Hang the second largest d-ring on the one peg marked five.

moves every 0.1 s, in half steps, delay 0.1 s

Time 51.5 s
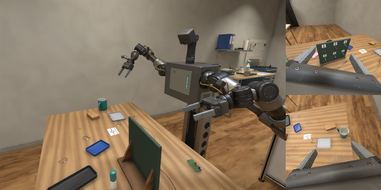C518 R456560572450579464443502582110e511508654 L543561382405530493498517599110e656579385

hold
R500496500 L500496500
R500486500e500486500 L500486500e500486500
R500472500e500472500 L500472500e500472500
R500458500e500460500 L500458500e500458500
R500448500e502452498 L502448500e498450496
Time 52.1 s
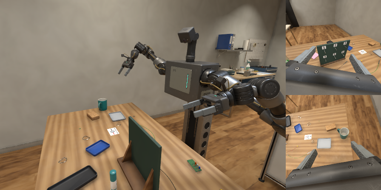C518 R456554572450579464443502582110e511503654 L543556382405530493498517599110e656573385

R500448500e504450498 L500448500e498450496
R500454500e502454500 L500454500e500454498
R500458500e500458500 L500458500e500458500
R500458500e500460500 L500458500e500458500
R500462500e500462500 L500462502e500462500
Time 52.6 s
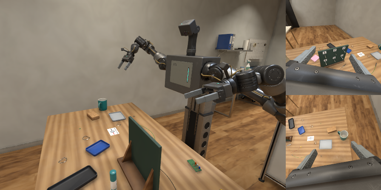C518 R456542572450579464443502582110e511491654 L543543382405530493498517599110e656561384

R500462500e500462500 L500462500e500462500
R500464500e498462500 L500464500e500464502
R500458500e500460500 L500460500e500460500
R500460500e500460500 L500460500e500460500
R500460502e500460500 L500460500e500460500
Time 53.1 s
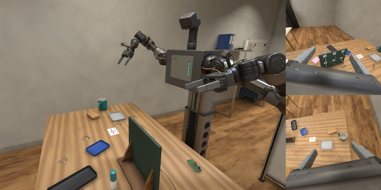C518 R456532572450579464443502582110e511481654 L543533382405530493498517599110e656551384

R502464500e498462502 L500462500e500462502
R500470500e496466502 L500470500e502470506
R500484500e496480502 L500484500e502484506
hold
hold
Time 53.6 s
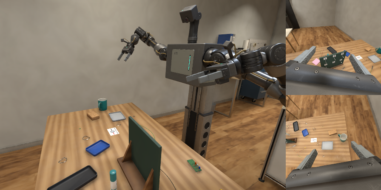C518 R456526572450579464443502582110e510474655 L543527382405530493498517599110e656545385

hold
hold
hold
B500500497
R500500500 B500500490
B500500480
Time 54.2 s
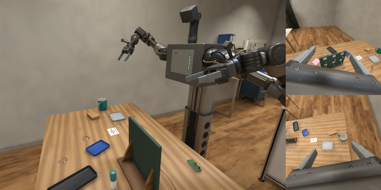C518 R457526573450579465444502583110e512474656 L541527382405530494499517599110e654545384

R500500502 L498500502 B500500470
R500500504 B500500462
B500500455
L500498502 B500500447
R502500502 B500500440
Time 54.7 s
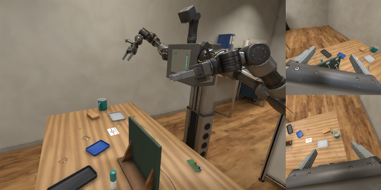C518 R465526595445579473458502591110e533475667 L519527393405530509514517597110e631545377

L500500502 B500500434
B500500429
L498498502 B500500425
B500500423
B500500420
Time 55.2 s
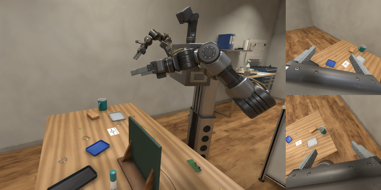C518 R489526629439579489484502599110e573475680 L484527420411530534541517590110e588544374

B500500420
L502500500 B500500420
B500500422
B500500424
B500500428
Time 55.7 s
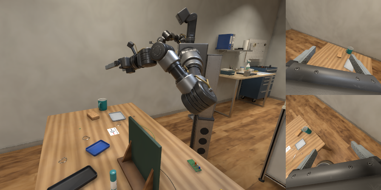C518 R524526657439579508515502599110e620475680 L457527459426530559566517574110e542544384

B500500433
B500500437
B500500445
L500500498 B500500451
B500500459
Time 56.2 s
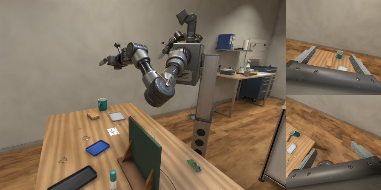C518 R557526671442579522538502592110e654475672 L445527495442530576581517555110e511544400

L500500498 B500500468
R498498500 B500500477
L500500496 B500500486
R496500498
hold
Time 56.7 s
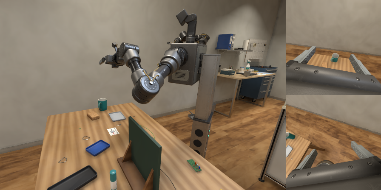C518 R566526673444579526544502590110e664475667 L443527504447530579585517550110e501545407

L500500498
hold
hold
hold
L493506485500490496460
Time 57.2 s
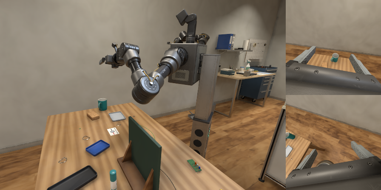C518 R565526673444579526544502590110e664474667 L443527504447530579585517550110e502545407

L482514467503480492460
L473524450505472488460
L468530442505466484460
L468534436503464484473
L467536434503464484500
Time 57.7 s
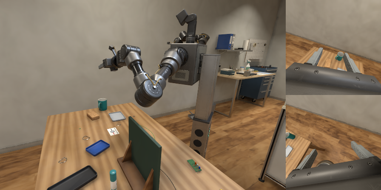C518 R565526673444579526544502590110e664475667 L436533491433535565571507570054e506549407

L465538431505462484500e527496484
L465540429505462484500e529488480
L467544430503462484500
L467546428503462484500
L467548428503462484500
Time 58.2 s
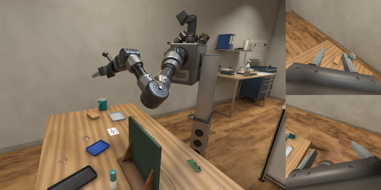C518 R565526673444579526544502590110e664475667 L428544473420543542544495590055e512549404

L467550428505464484500e515492491
L469552428505464484500e515478487
L469554426503462484500e507482490
L469554428503462484500e498486496
L469556430503462484500
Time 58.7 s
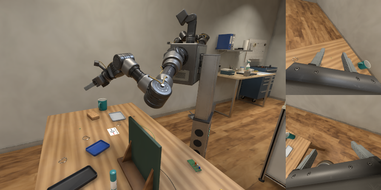C518 R565526673444579526544502590110e664474667 L419558454417554517512487598055e514547402

L471558430503462484500
L473562430505462484500
L475560432505464484500
L475562432503464484500
L474562436503464484500
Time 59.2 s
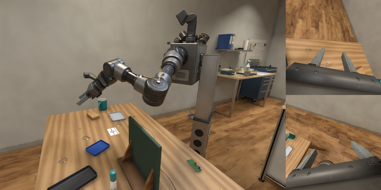C518 R565526673444579526544502590110e664474667 L412574436424565493477484596055e511544402

L476564438505462484500
L478564440505462484500
L480564442503464484500e457474513
L482564445503464484500e450476521
L484564447505464484500
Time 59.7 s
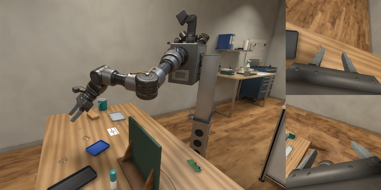C518 R565526673444579526544502590110e664475667 L406591420440576473445486582055e500538405

L485564449505464484500
L485566451505462484500
L487566457503464484500
L489568463503464484500
L492570467505464484500
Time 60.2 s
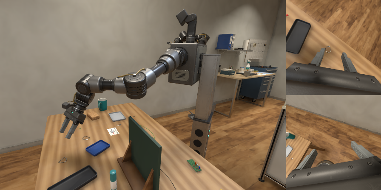C518 R565526673444579526544502590110e664475667 L403608408463584460419493559055e488544417

L494570474505466484500
L493572479503472486500
L491574481503480490500
L495566484500488496500
L497552488
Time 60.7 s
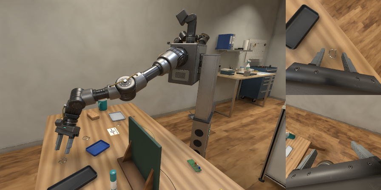C518 R565526673444579526544502590110e664475667 L401626401482588456408500539055e477550433

L498530494
hold
hold
L498500502
hold
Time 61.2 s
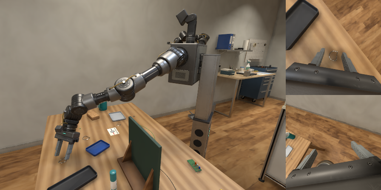C518 R565526673444579526544502590110e664475667 L401630401481588456408500539055e477552435

hold
L500502500
L500506502500496500500
L500510504500492498500
L498510506500490498500
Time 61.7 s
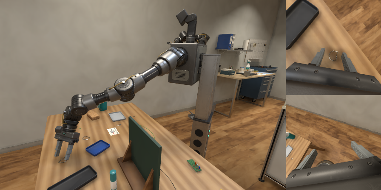C518 R565526673444579526544502590110e664474667 L400631401483588456407500536055e475552437

L498510504500492500500
L498510502
L500510500
L502510500
L502510500
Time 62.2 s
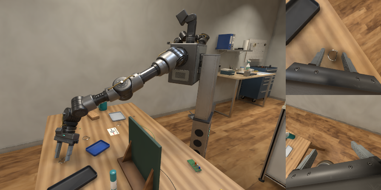C518 R565526673444579526544502590110e664474667 L400634401484588455406500533055e474553440

L500510500
L498508500
L500508500
L500508500
L500510500
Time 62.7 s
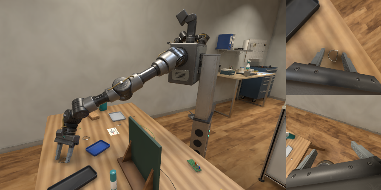C518 R565526673444579526544502590110e664474667 L400636401484588455406500533055e473553442

L500500500
hold
hold
hold
hold
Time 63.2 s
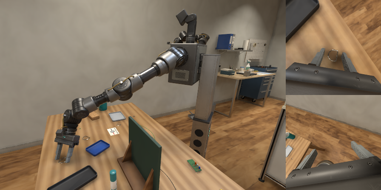C518 R565526673444579526544502590110e664475667 L400636401484588455406500533055e473553442

hold
L498502500500500500484
L500502500500500500468
L500502500
hold
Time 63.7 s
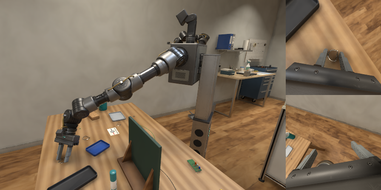C518 R565526673444579526544502590110e664474667 L400636402484588455406500533030e473553442

hold
hold
L500492500
L500478500500502500500
L498454500500506500500
L500430500500514500500
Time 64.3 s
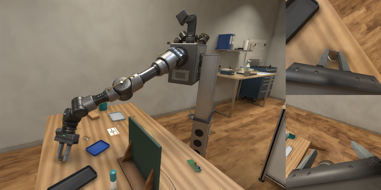C518 R565526673444579526544502590110e664475667 L400631402483588455406500535030e474552438

L502408500500520500500
L502396502500524500500
L500390504500526500500
L500388506500528500500
L503390508502530500500
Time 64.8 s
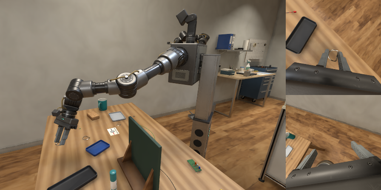C518 R565526673444579526544502590110e664474667 L400605403473587459416500554030e480542423

L505390510500534500500
L507392513500536500500
L507392517500536500500e521424459
L509402519500536500500e525408458
L511410521500538500500e531400458
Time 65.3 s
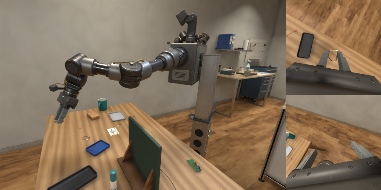C518 R565526673444579526544502590110e664474667 L401578406461586468436500577030e486524413

L514422523500538500500
L516428527502538502500
L518438531502540502500
L520446533500540500500
L522454536500540500500
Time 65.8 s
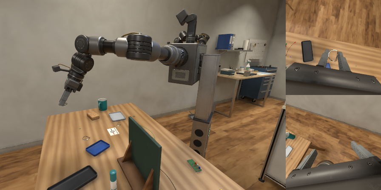C518 R565526673444579526544502590110e664474667 L405561413452586482466500594030e496497406

L522462536500538500500
L524472536500538500500
L527478538502536500500
L531484540502526502500
L529490538500516502500
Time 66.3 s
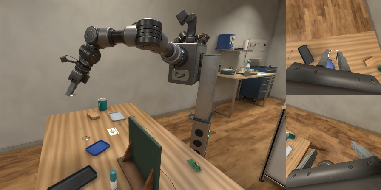C518 R565526673444579526544502590110e664474667 L412554423448585498496500600030e505487403

L518496525500508500500
L507498509
hold
hold
hold
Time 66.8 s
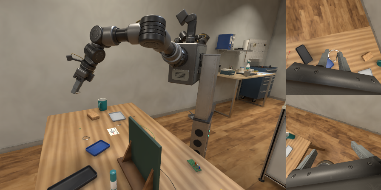C518 R565526673444579526544502590110e664474667 L415554426448586500499500600030e506486402

L500500500 B498500500
B493500501
B485500503
B476500504
B469500505
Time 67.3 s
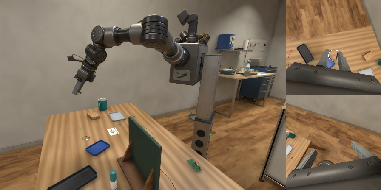C518 R569526670444579525543502590110e668474664 L420554422448586499499500600030e512486398

B462500507
B455500508
B448500509
B444499510
B439499511
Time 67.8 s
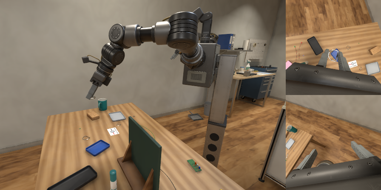C518 R586526655443579523540502592110e686474652 L445554403448586498496500600030e538486382

B435499509
B434500509
B430499511
B430499512
B430499511
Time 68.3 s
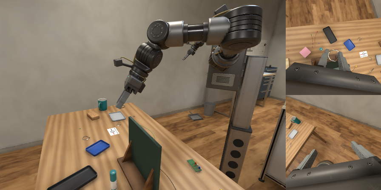C518 R613526635442579521536502593110e712474636 L483554377448586496491500600030e576486360

B432499510
B433499510
B437500509
B440500509
B446499510
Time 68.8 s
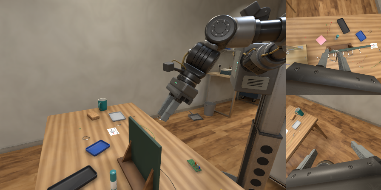C518 R643526615441579519532502595110e739474622 L523553351448585494487500599030e613486341

B452499509
B457500506
B464500504
B471500505
B479500504
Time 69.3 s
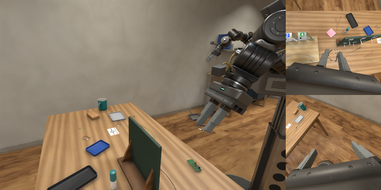C518 R657526605441579518530502595110e755474614 L543553340448585492485500599030e637486329

B486500502
hold
hold
hold
hold
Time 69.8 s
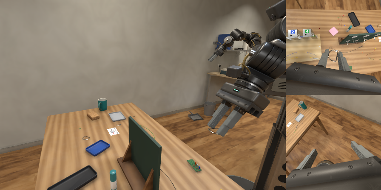C518 R659526604441579517530502595110e758474612 L546554338449586492485500599030e640486328

hold
hold
hold
hold
hold
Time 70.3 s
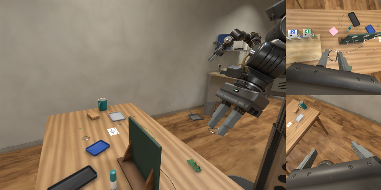C518 R659526604441579517530502595110e758474612 L546554338449585492485500599030e640486328

hold
hold
Le502510496
Le499530492
Le497542490
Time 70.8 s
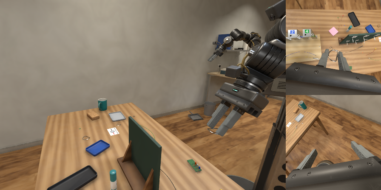C518 R659526604441579517530502595110e758474612 L546553338448585492485500599030e640489327

Le495542492
Le492542493
Le492538495
Le490536497
Le492534497
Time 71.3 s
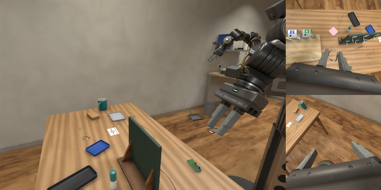C518 R659526604441579517530502595110e758475612 L546554338449585492485500599030e639499325

Le490530499
Le492528499
hold
Le494520500
Le494522500
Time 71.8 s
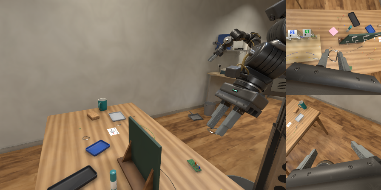C518 R659526604441579517530502595110e758474612 L546554338449585492485500599030e637505325

hold
Le492516501
L499504508498498502500
L496514530497496510500
L494528554495496516500e506508496
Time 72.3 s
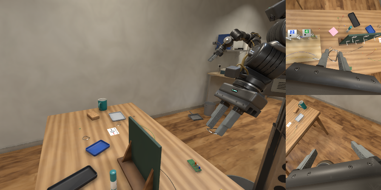C518 R659526604441579517530502595110e758475612 L546555340446584490483501599030e637509325

L491540574492494522500
L488546585492492528500
L488552585492492528500
L488556585492492528500
L486558581492492526500
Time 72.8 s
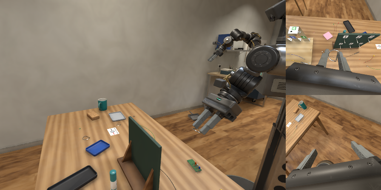C518 R659526604441579517530502595110e758475612 L543567361430569480476504597030e631511327

L485562579492492528500e427526537
L481564577492492528500e418532548
L481560569492492526500
L482544551493494520500
L488536535495496516500
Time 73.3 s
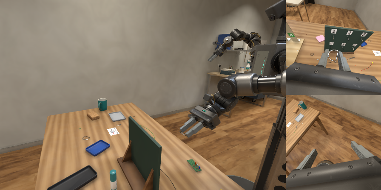C518 R659526604441579517530502595110e758474612 L538582379419551471469504595030e612520339

L490530529497496514500
L492528528497496514500e472506524
L490530527495498512500e457484537
L484526523495496512500e444478550
L480524523495496514500e440488562
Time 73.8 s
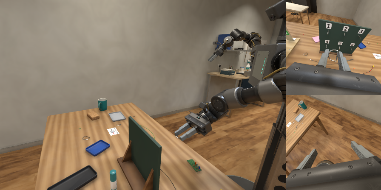C518 R659526604441579517530502595110e758474612 L535590386415540467465503594030e602521348

L483530519495496514500
L483532519495496514500
L473542518495492520500
L458556521492490528500
L447560514490492527500
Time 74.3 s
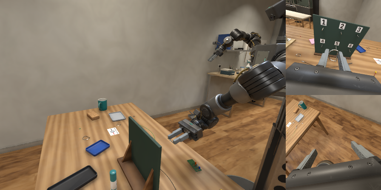C518 R659526604441579517530502595110e758474612 L528600391411523460459501591030e588527368

L444556504490492523500
L448542494495494516500
L461530487
L477516488
hold
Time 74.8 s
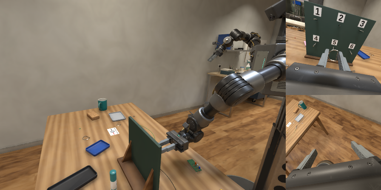C518 R659526604441579517530502595110e758474612 L516610390411510455455500589030e583537382

L500500498500500500500
hold
L500500500
L496502500
L490504495
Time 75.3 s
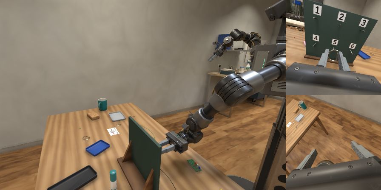C518 R659526604441579517530502595110e758474612 L516610390411510455455500589030e583537383

L480508493
L473510490
L467510488
L465508486
L469508486
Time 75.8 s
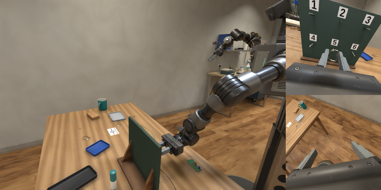C518 R659526604441579517530502595110e758474612 L509612387411510455455500589030e583538386

L473508486
L477508488
L483508491
L490508495
hold
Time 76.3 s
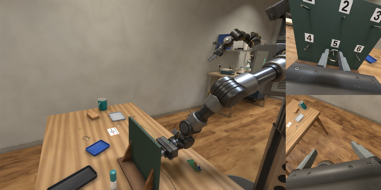C518 R659526604441579517530502595110e758474612 L503615384411510455455500589030e582541389

L500500500
hold
hold
L500500500500500500524
hold
hold
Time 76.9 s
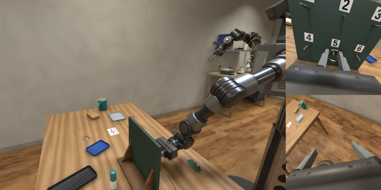C518 R659526604441579517530502595110e758474612 L503615384411510455455500589030e582541389

hold
hold
hold
hold
L510500505
